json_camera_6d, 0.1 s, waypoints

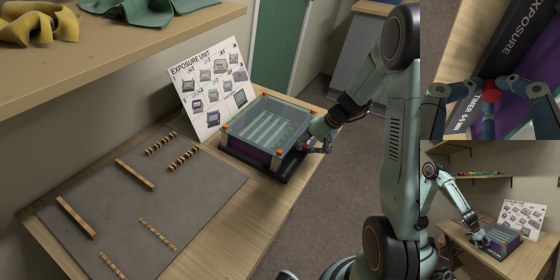R 339 23 956, -30 54 79, -73 -66 18, 22, tips 0 -19 145, 17 7 145, -19 8 145. Base. Camera 690, 2 -75 -66
{"arm": {"position": [0.339, 0.023, 0.956], "rotation": [-0.620, 0.519, -0.588, -0.726, -0.665, 0.179], "gripper": 0.022, "thumb": [0.000, -0.019, 0.145], "index": [0.017, 0.007, 0.145], "middle": [-0.019, 0.008, 0.145]}, "base": [0.000, 0.000, 0.000]}

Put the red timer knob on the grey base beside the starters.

{"arm": {"position": [0.339, 0.023, 0.956], "rotation": [-0.620, 0.520, -0.588, -0.729, -0.660, 0.184], "gripper": 0.007, "thumb": [0.000, -0.017, 0.145], "index": [0.005, 0.006, 0.140], "middle": [-0.007, 0.006, 0.140]}, "base": [0.001, 0.000, 0.001]}
